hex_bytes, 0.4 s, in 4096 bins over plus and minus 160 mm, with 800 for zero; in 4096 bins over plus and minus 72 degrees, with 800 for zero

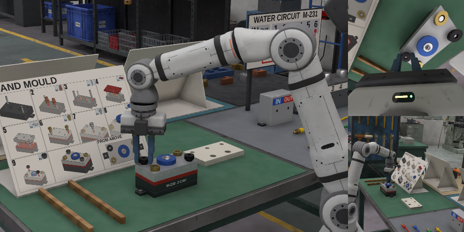R -71 539 1359, 0 100 -1, 99 0 -13, 25. Base. Camera 624, 0 30 95, 100 -1 0

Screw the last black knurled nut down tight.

8008048037FE7F3D39D28800800800
